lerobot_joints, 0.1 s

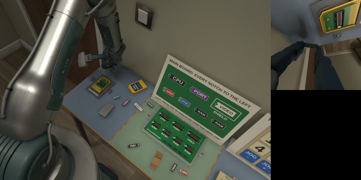R joints -14 55 109 96 23 -130, 565 233 68, 20 44 -87, -79 60 13, 34. Torso joints 266. Camera 62 -248 868, 49 27 -83, 56 -82 7
{"j1.pos": -14.1, "j2.pos": 54.7, "j3.pos": 108.9, "j4.pos": 96.1, "j5.pos": 22.6, "j6.pos": -129.7, "grip.pos": 38, "t1.pos": 266.2}

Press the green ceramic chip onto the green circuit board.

{"j1.pos": -12.3, "j2.pos": 54.9, "j3.pos": 108.6, "j4.pos": 81.7, "j5.pos": 27.1, "j6.pos": -131.6, "grip.pos": 28, "t1.pos": 266.2}
